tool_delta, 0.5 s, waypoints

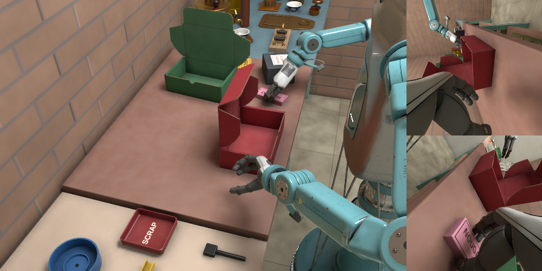R 211 829 1220, -38 89 26, -57 0 -82, 44, tips 15 16 124, 21 75 125, 4 75 125. L 50 747 720, -76 60 24, -26 5 -96, 50, tips 15 -14 124, 21 -79 126, 4 -79 125. Base. Camera 849, -3 64 77, 100 5 0

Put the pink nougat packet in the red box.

R502535438497502492485t501512498i500493499m500495499 L500500500500500500501t500500500i500500500m500500500 B500500500
